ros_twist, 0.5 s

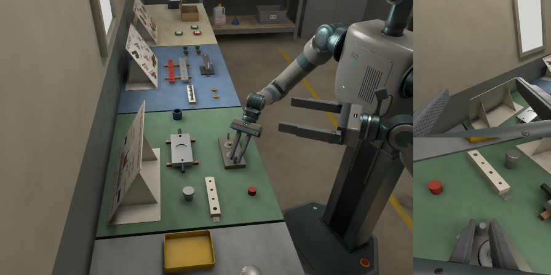R 521 -178 897, 56 41 -72, 59 -81 0, 26. L 585 186 1363, 66 -74 -7, -75 -66 -5, 128. Base. Camera 1071 744 1829, -33 -72 -61, -91 41 0

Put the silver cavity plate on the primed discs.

right_twist: {linear: {x: 0.004, y: -0.004, z: 0.062}, angular: {x: -0.01, y: 0.01, z: 0.02}}
right_gripper: {position: 0.026}
left_twist: {linear: {x: 0.000, y: 0.000, z: 0.000}, angular: {x: 0.00, y: 0.00, z: 0.00}}
left_gripper: {position: 0.128}
cmd_vel: {linear: {x: 0.000, y: 0.000}, angular: {z: 0.000}}
